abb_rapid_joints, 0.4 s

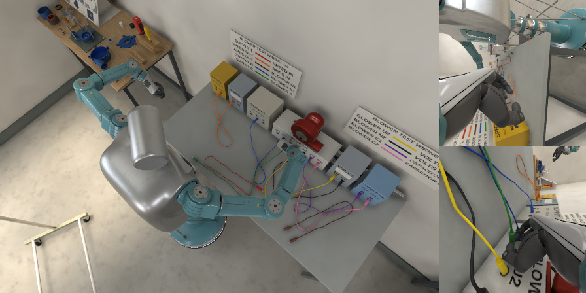R joints 60 49 -63 69 106 -46 -108, 609 -296 51, 60 -2 -80, -6 100 -6, 1, tips 22 37 104, 18 62 106, 7 44 63. L joints 59 94 -75 93 148 -67 -153, 381 432 138, 58 -28 -77, 43 90 0, 13, tips 17 -27 107, 17 -67 108, 7 -44 74. Torso joints 352. Base. Camera 25 -528 1358, 23 35 -91, 68 -72 -11
T_ROB_R: MoveAbsJ [59.7,48.6,-62.9,69.4,105.8,-45.9,-107.9], vmax, fine, tool0;
T_ROB_R: g_MoveTo 1.2;
T_ROB_R: Set_thumb [22.0,36.8,104.2];
T_ROB_R: Set_index [18.2,61.8,105.7];
T_ROB_R: Set_middle [6.6,44.1,62.5];
T_ROB_L: MoveAbsJ [59.4,94.2,-74.5,93.4,148.2,-66.6,-152.6], vmax, fine, tool0;
T_ROB_L: g_MoveTo 13.5;
T_ROB_L: Set_thumb [17.1,-26.8,106.9];
T_ROB_L: Set_index [17.3,-66.7,107.6];
T_ROB_L: Set_middle [6.6,-43.9,74.1];
Set_torso [351.8];
Set_base [0.0,0.0,0.0];

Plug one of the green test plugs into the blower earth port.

T_ROB_R: MoveAbsJ [57.0,53.3,-63.9,78.4,102.4,-39.9,-100.3], vmax, fine, tool0;
T_ROB_R: g_MoveTo 3.1;
T_ROB_R: Set_thumb [21.3,33.7,104.2];
T_ROB_R: Set_index [18.2,62.1,104.9];
T_ROB_R: Set_middle [6.6,43.6,66.0];
T_ROB_L: MoveAbsJ [59.4,94.2,-74.6,93.4,148.2,-66.5,-152.6], vmax, fine, tool0;
T_ROB_L: g_MoveTo 13.2;
T_ROB_L: Set_thumb [17.0,-26.7,106.9];
T_ROB_L: Set_index [17.4,-67.0,107.7];
T_ROB_L: Set_middle [6.6,-43.9,74.2];
Set_base [-0.4,0.0,0.0];
